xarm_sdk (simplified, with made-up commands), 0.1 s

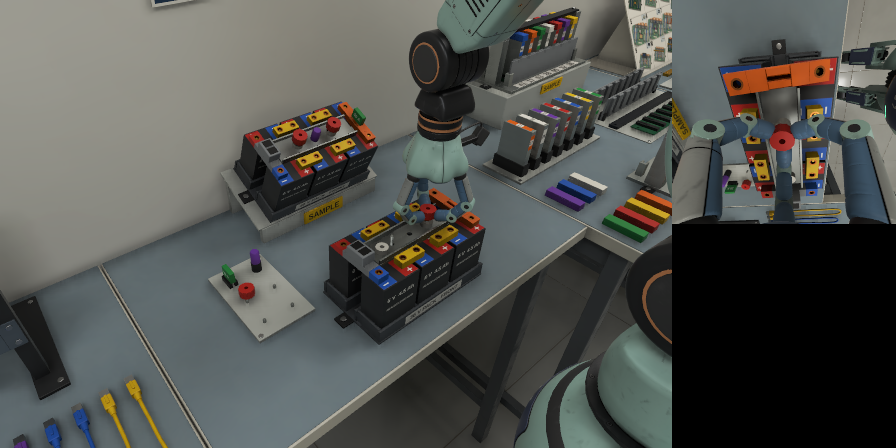R 338 -62 126, 0 -1 -100, -78 62 -1, 20, tips 0 -20 132, 15 8 132, -15 9 132. Base. Camera -11 444 584, 59 -52 -62, -67 -74 -1
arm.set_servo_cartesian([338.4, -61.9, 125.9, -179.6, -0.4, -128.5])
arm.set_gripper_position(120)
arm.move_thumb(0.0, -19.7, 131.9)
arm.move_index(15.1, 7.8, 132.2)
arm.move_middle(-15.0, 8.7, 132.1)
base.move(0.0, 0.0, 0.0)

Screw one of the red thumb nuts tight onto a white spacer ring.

arm.set_servo_cartesian([337.9, -62.5, 125.9, -179.3, -0.4, -155.9])
arm.set_gripper_position(29)
arm.move_thumb(0.0, -16.0, 130.3)
arm.move_index(9.8, 4.3, 128.4)
arm.move_middle(-9.5, 4.9, 128.5)
